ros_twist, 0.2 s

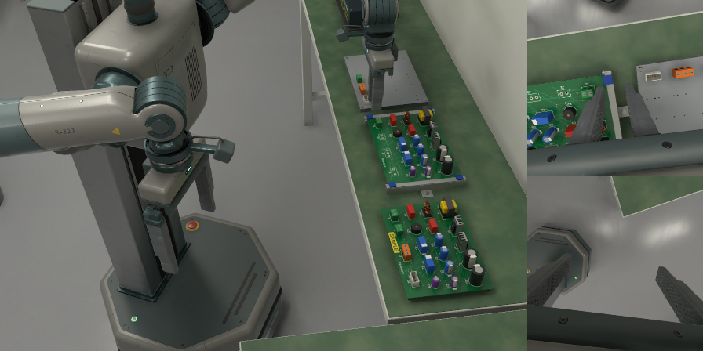R 386 -463 267, 0 0 -100, 0 -100 0, 128. L 525 230 64, 0 0 -100, -45 89 0, 30. Base. Camera 805 -1031 1039, -32 65 -69, 93 37 -7

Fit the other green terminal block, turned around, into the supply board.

right_twist: {linear: {x: -0.001, y: 0.002, z: 0.001}, angular: {x: 0.00, y: 0.00, z: 0.00}}
right_gripper: {position: 0.128}
left_twist: {linear: {x: -0.097, y: 0.176, z: -0.003}, angular: {x: -0.01, y: -0.02, z: 0.00}}
left_gripper: {position: 0.030}
cmd_vel: {linear: {x: 0.000, y: 0.000}, angular: {z: 0.00}}
